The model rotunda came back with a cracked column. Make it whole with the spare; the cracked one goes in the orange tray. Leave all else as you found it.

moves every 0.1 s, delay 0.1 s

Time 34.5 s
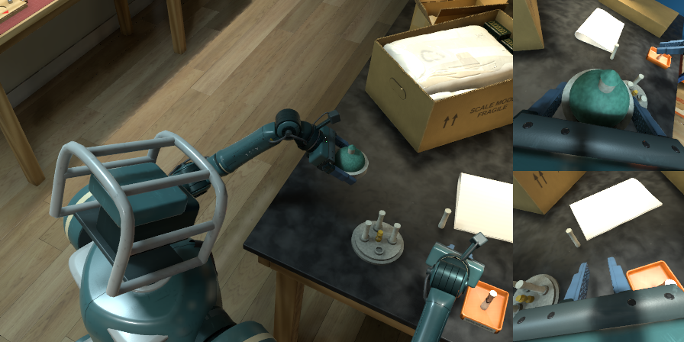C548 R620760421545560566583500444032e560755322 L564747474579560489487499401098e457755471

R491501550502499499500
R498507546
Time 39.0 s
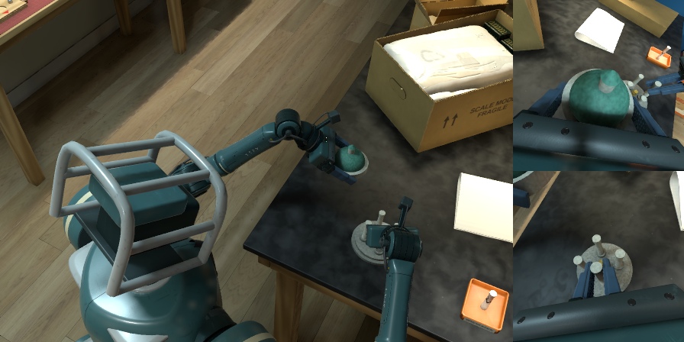C548 R579765438505571570600499494015e558758334 L564747474579560489487499401098e457755471

hold
R500504500501500502500
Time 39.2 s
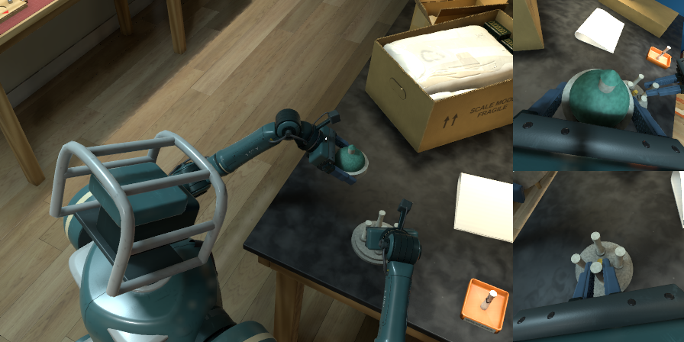C548 R579766438505571570600499494015e558758334 L564747474579560489487499401098e457755471

R499508500501500503500
R499508500
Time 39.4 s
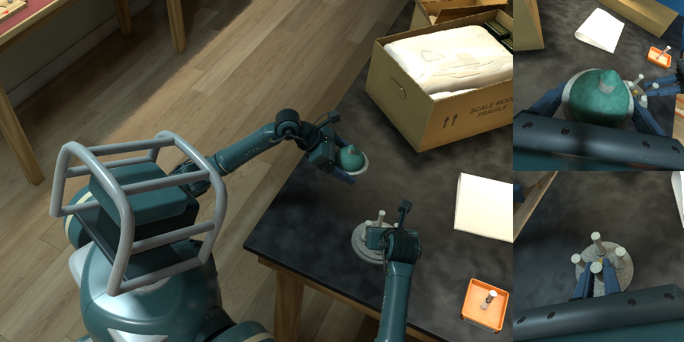C548 R579767438504571570600500494015e557758333 L564747475579560489487499401098e457755471

R500505501
R500503501
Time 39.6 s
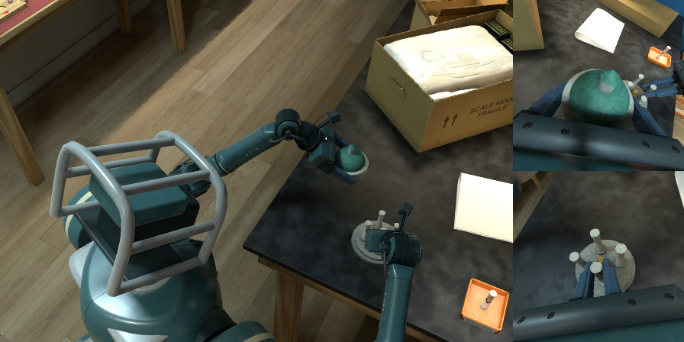C548 R579768438503571571600502494015e557759333 L564747474579560489487499401098e457755471

R500502501
R500501502501500500500
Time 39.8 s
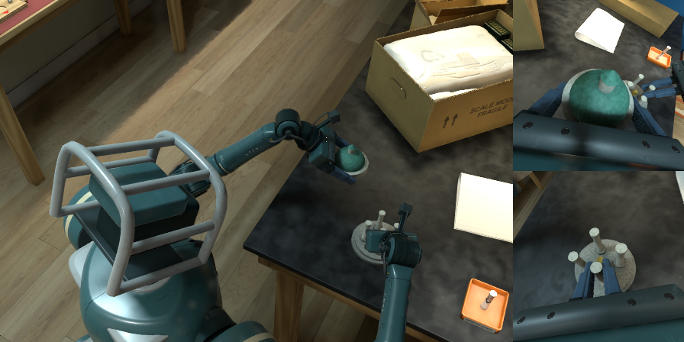C548 R579769438503571571600502494015e557759333 L564747475579560489487499401098e457755471

R500502502502500500500
R500502499505500500500
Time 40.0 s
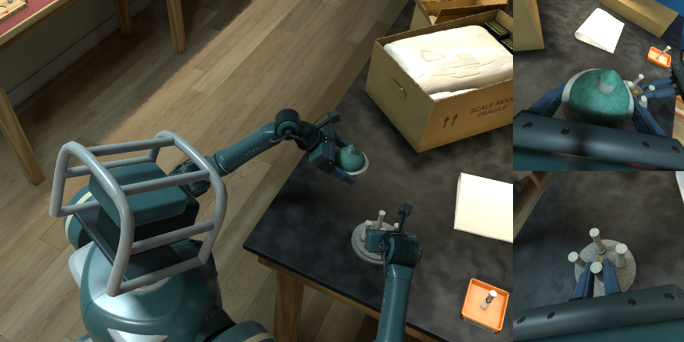C548 R579769439503570571600502494015e557760333 L564747474579560489487499401098e457755471

R500503496507500500500
R500504494510500500500
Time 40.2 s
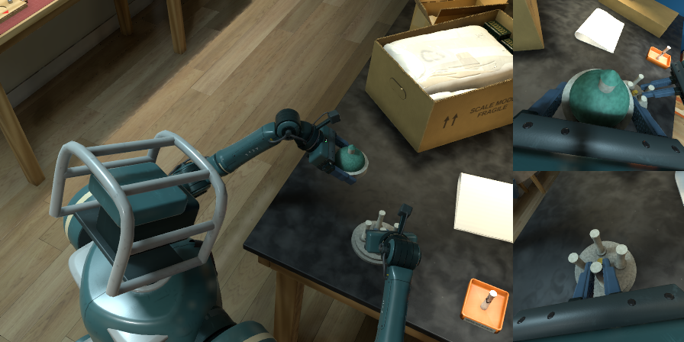C548 R579769439503568574600502494015e556761332 L564747475580560489487499401098e457755471

R500502494511500499500
R500501496508500499500
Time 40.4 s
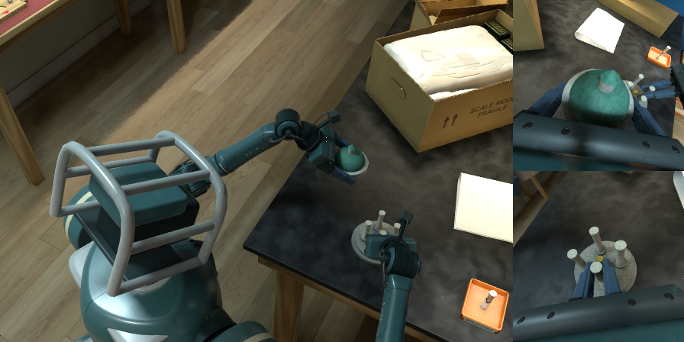C548 R579770438503563578600503494015e554763329 L564747475579560489487499401098e457755471

hold
hold
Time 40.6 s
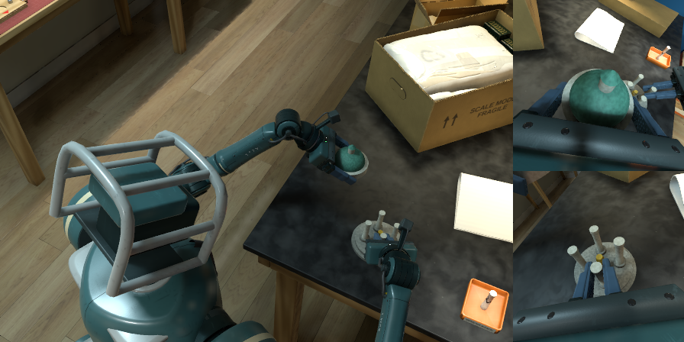C548 R579770437503557582600502494015e553765325 L564747474579560489487499401098e457755471

R500501500499500500517
hold
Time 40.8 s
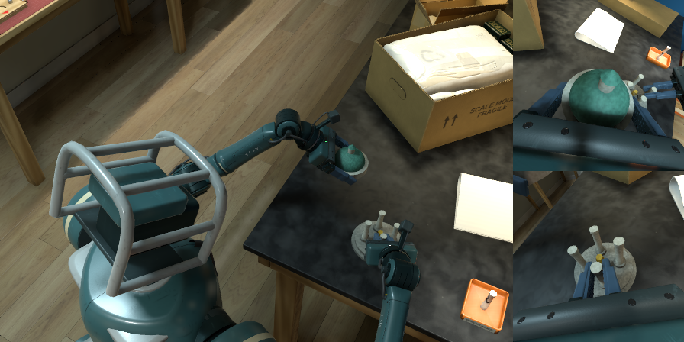C548 R579770437503557582600502494015e552765325 L564747474579560489487499401098e457755471

hold
hold
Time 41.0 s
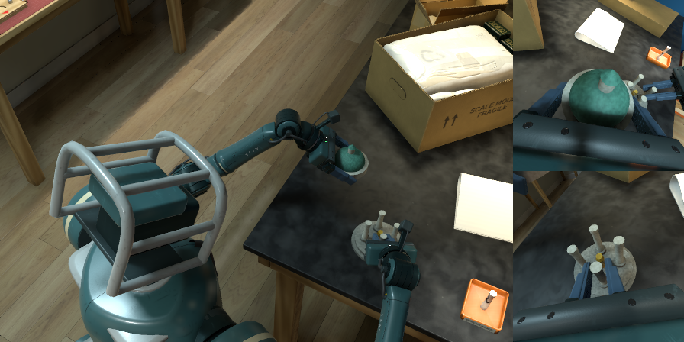C548 R579771436503557582600502494026e553765325 L564747475579560489487499401098e457755471

R500498499 L500499499
R499495493 L504500493
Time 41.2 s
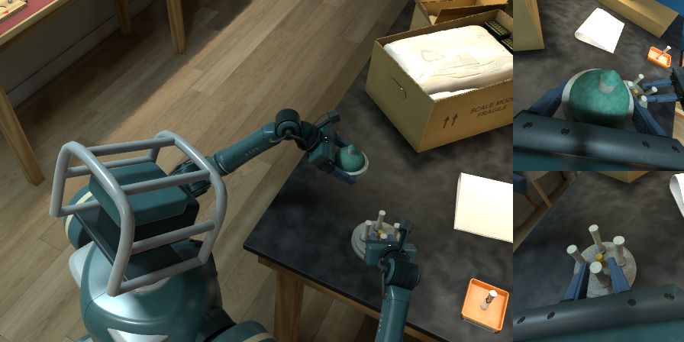C548 R579771437503557582600502494032e553765325 L564747474579560489487499401098e457755471

R499490485 L510502484
R499483475 L516504472499500501500
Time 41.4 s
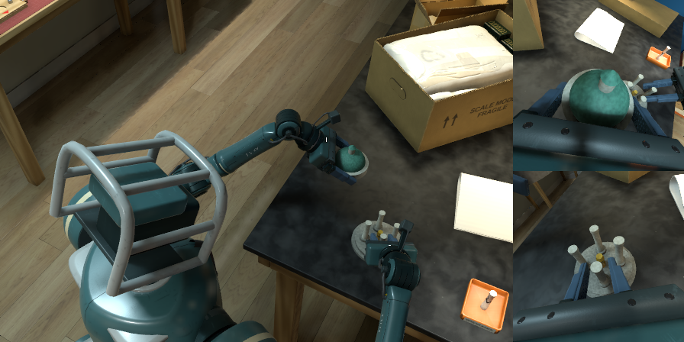C548 R578770435503557582600502494032e553765324 L564748473579560489487499401098e458755471

R499478467500500501540 L521505464
R498476460499500500540 L525505459499499501500
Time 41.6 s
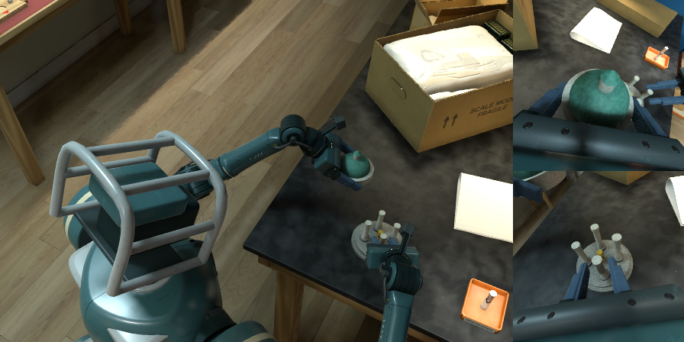C548 R578766430504557582600502494032e553764320 L567748468579560489487499401098e460755469

R497476456498500499540 L526506457499499502500
R497479456496499499540 L525508457498500502500e524499476
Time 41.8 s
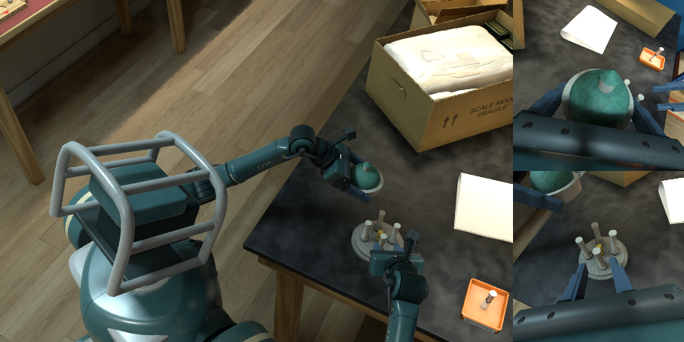C548 R578761422504558582600502494041e554761312 L573750459579561489488498401098e465755465

R497482459496499500540e499484468 L522509461498500502500
R498486468497500500540 L517515471
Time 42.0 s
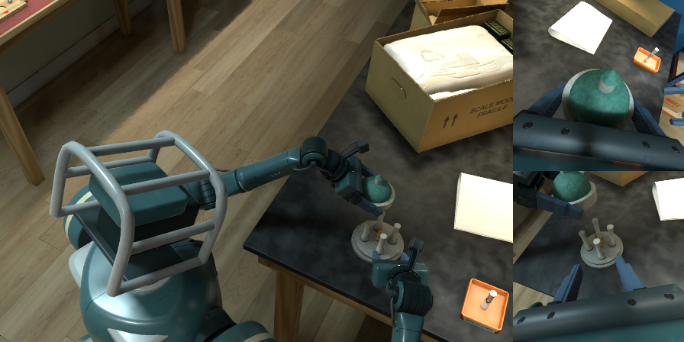C548 R577756412504560580600501494059e554757304 L578751450578562488488496401098e470754460

R498491478497500499540 L511519481
R499496489498500500532 L505521491
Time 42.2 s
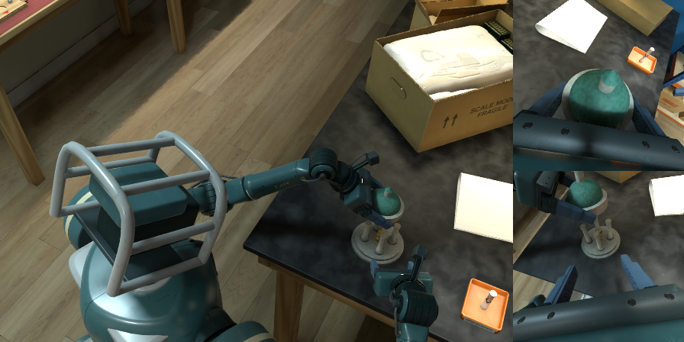C548 R577753405504561579600501494077e554754298 L582754443577563488488495401098e474755456

L502519497
L500512499
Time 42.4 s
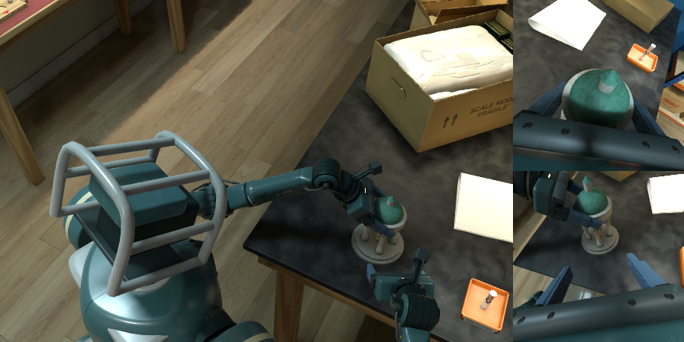C548 R576752402504563578600500494095e553753296 L584759440577563488488495401098e474756454

hold
hold
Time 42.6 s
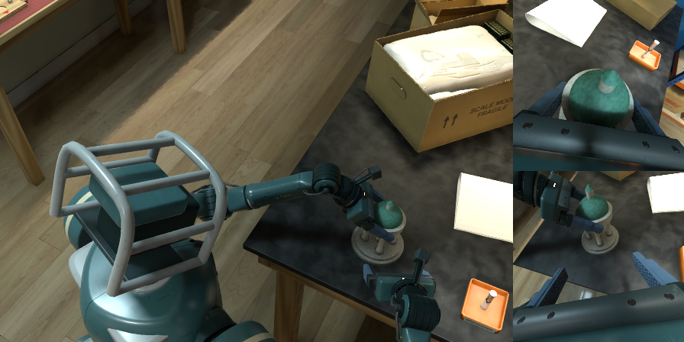C548 R576752402504563578600501494110e553753296 L584762440577563488488495401098e473758454

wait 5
L500499500
hold
